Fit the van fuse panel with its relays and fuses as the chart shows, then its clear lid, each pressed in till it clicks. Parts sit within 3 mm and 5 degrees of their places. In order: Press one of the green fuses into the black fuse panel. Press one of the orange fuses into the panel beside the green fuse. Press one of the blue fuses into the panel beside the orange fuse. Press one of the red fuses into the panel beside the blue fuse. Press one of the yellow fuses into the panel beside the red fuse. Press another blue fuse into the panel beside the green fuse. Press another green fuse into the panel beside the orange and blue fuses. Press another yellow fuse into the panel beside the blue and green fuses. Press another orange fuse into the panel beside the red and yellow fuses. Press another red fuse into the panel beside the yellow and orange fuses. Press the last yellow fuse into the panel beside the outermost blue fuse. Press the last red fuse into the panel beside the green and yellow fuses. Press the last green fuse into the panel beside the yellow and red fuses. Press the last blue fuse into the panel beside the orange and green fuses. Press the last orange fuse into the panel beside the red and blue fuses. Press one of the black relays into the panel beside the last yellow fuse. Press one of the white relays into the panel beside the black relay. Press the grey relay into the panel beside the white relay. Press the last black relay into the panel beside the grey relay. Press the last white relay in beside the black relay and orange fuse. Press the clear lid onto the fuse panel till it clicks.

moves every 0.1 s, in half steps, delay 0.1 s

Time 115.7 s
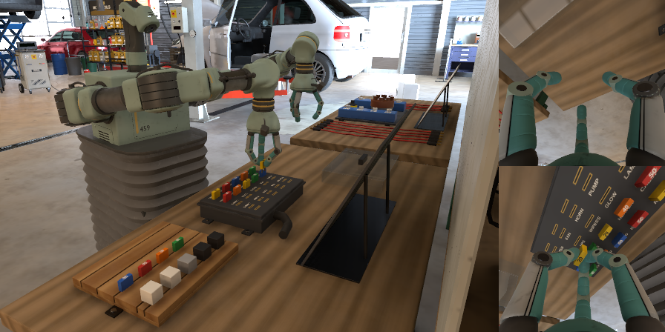C520 R514588507499600500412499548003t500488645i505507642m496507643e454531469 L548572582500600500452500412071t500543646i537478646m463478646e526534645

R535536561
R518542535
R508536517
R501522507
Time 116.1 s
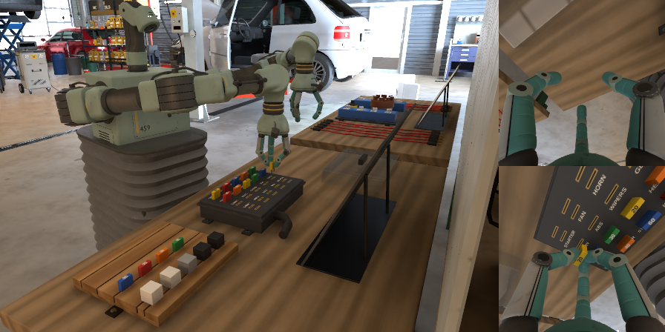C520 R518594515500600500412500548003t500488645i505507642m496507643e459535476 L548572582500600500452500412071t500543646i537478646m463478646e526534645

R497510503
hold
hold
hold
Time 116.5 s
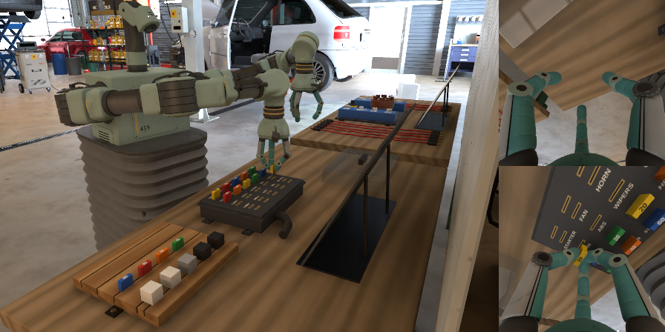C520 R519595515500600500412500548003t500488645i505507642m496507643e459536476 L548572582500600500452500412071t500543646i537478646m463478646e526534645

hold
R496500499500502500500
R496502499500504500500
R496506499
R496508499
R497510500
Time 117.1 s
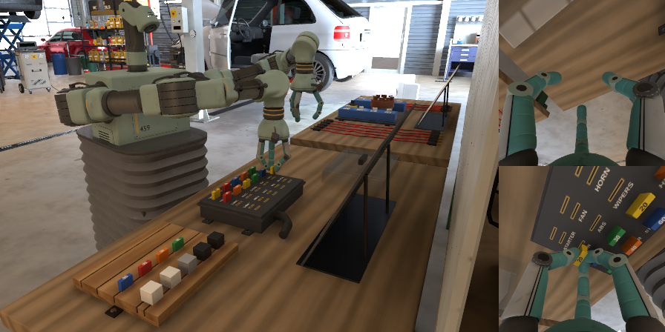C520 R518596515500600500413500550003t500488645i505507642m496507643e459537476 L548572582500600500452500412071t500543646i537478646m463478646e526534645

R497512500
R497512500
R497512500
R496512499
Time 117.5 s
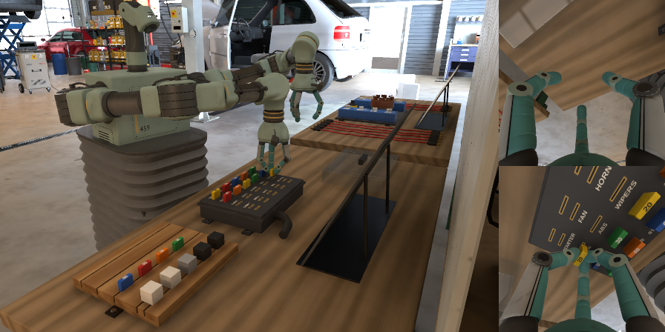C520 R518598515500600500413500550003t500489645i505507642m496507643e459538476 L548572582500600500452500412071t500543646i537478646m463478646e526534645

R496516499
R496518499
R497518500
R497520500
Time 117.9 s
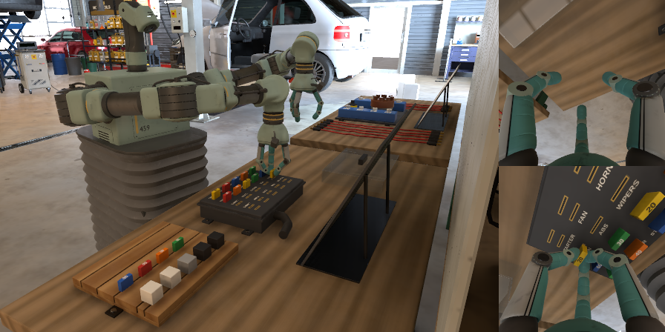C520 R518599515500600500413500549003t500489644i505507642m496507643e459539476 L548572582500600500452500412071t500543646i537478646m463478646e526534645

R497524500
R497524500
hold
hold
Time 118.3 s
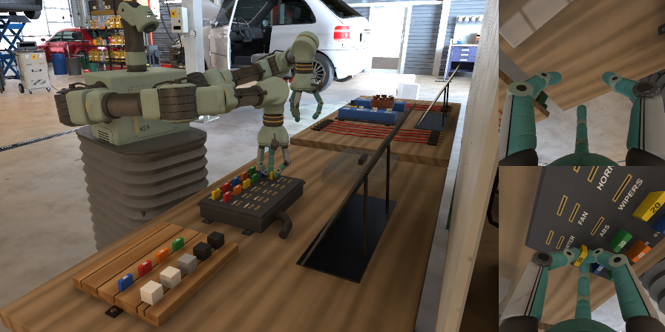C520 R519601515500600500413500550003t500489644i505507642m496507643e459540476 L548572582500600500452500412071t500543646i537478646m463478646e526534645

hold
R496508499t500519489i480486484m521485483
R496500499t500499500i499500500m501500500
R496498499t500499500i501500500m499501500
Rt500498500i502501500m498501500
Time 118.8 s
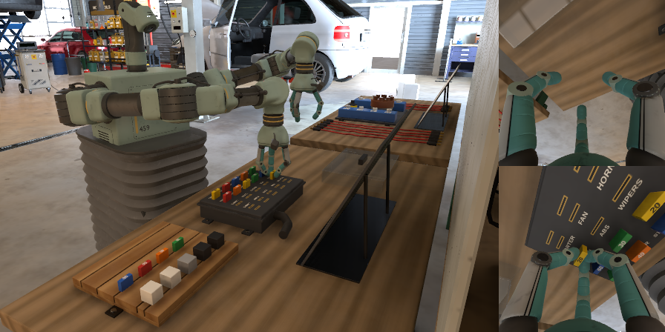C520 R519601515500600500413500549007t500487645i507508643m494509644e459540476 L548572582500600500452500412071t500543646i537478646m463478646e526534645

R497496500t500498499i502501499m498501499
R496490501t500498500
R497480500
R494466497
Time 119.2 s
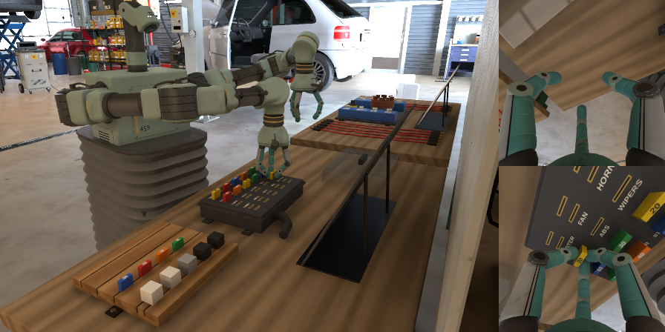C520 R518600515500600500413500550011t500484645i508509642m492510643e459539476 L548572582500600500452500412071t500543646i537478646m463478646e526534645

R487452484i502500501m496500501
R475442466
R455450432t500498501i505500503m495500502e465476439
R437466402t500497501i506500503m495501502
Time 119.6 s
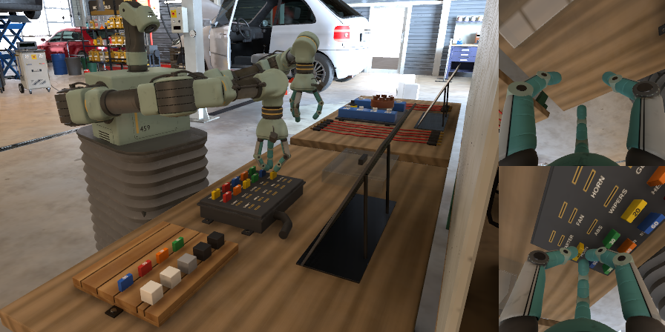C520 R516593511500600500413500550014t500484645i511509644m488509644e456534472 L548572582500600500452500412071t500543646i537478646m463478646e526534645

R424482381t500497501m495501502
R417494371t500498501i504501501
R416498370i503501501
R416500370t500499501
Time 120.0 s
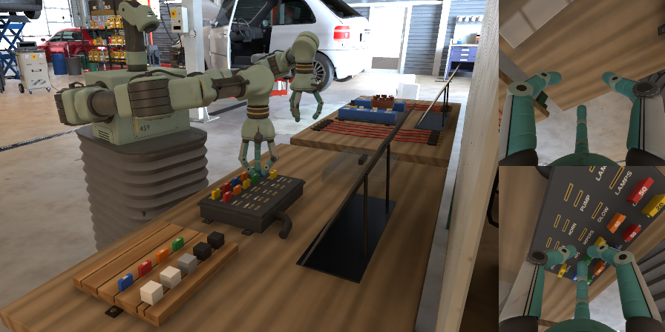C520 R504591492500600500413500550022t500481646i516510646m484510646e444534455 L548572582500600500452500412071t500543646i537478646m463478646e526534645

R416500370m499500501
R414502368
R414502368
R414502368500498500500
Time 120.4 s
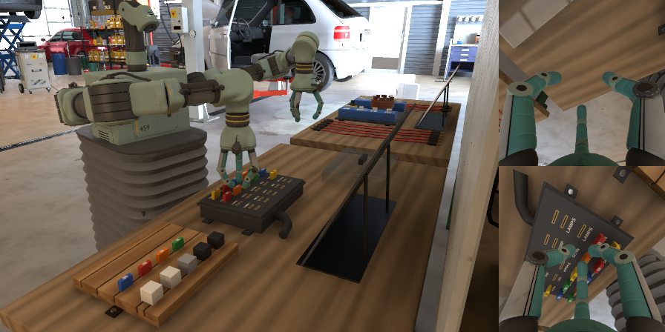C520 R492591472500600500413500550024t500480647i517510646m483510647e428533441 L548572582500600500452500412071t500543646i537478646m463478646e526534645

R414502368
R414502368
R416502367
R417502368
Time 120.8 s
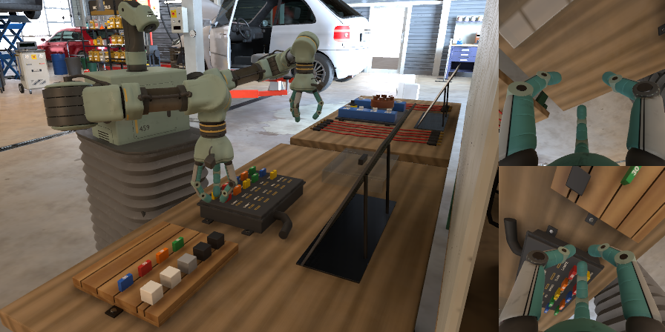C520 R479592452500600500413500549024t500480647i517510646m483510647e410533432 L548572582500600500452500412071t500543646i537478646m463478646e526534645

R417500368
R414502368
R414502368
R416502370
